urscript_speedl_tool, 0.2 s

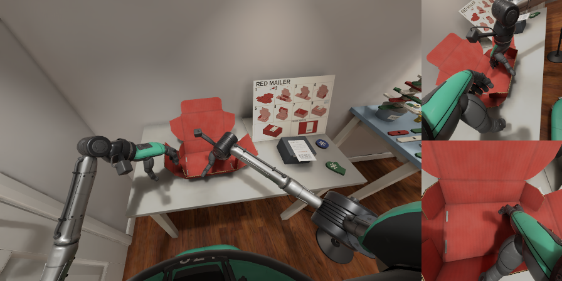R -5 573 359, -38 89 -23, 32 37 87, 96, tips 15 -36 106, 21 130 107, 3 137 104, -12 135 101, -31 125 83. L -152 459 273, 20 97 -10, -67 6 -74, 68, tips 15 -5 124, 21 -88 125, 4 -88 125, -12 -89 122, -28 -90 109. Base. Head -8 46. Camera 607, 0 75 66, 100 -1 0

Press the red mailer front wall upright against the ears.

speedl(in_tool([0.042, -0.069, 0.045, 0.00, 0.00, 0.00]), a=5) # right
rq_move(0) # right
set_thumb([0.000, 0.000, 0.000]) # right
set_index([0.000, 0.000, 0.000]) # right
set_middle([0.005, -0.014, 0.006]) # right
set_ring([-0.003, -0.008, 0.007]) # right
set_little([0.000, 0.000, 0.000]) # right
speedl(in_tool([0.034, 0.002, 0.019, -0.21, 0.30, -0.37]), a=5) # left
rq_move(74) # left
set_thumb([0.000, 0.000, 0.000]) # left
set_index([0.000, 0.000, 0.000]) # left
set_middle([0.000, 0.000, 0.000]) # left
set_ring([0.000, 0.000, 0.000]) # left
set_little([0.000, 0.000, 0.000]) # left
set_base([0.000, 0.000, 0.00])
set_head([0.00, 0.00])
